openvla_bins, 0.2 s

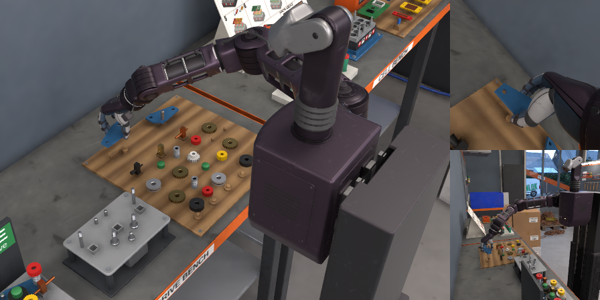R -277 -47 1576, -3 74 67, -89 -33 32, 40, tips 13 9 104, 20 60 105, 6 63 105, -8 34 50, -18 33 45. Base. Camera 1990, 3 -75 -67

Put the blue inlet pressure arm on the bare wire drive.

127 133 93 128 128 128 80 128 128 128 128 128 128 128 128 128 128 128 127 128 128 127 128 128 128
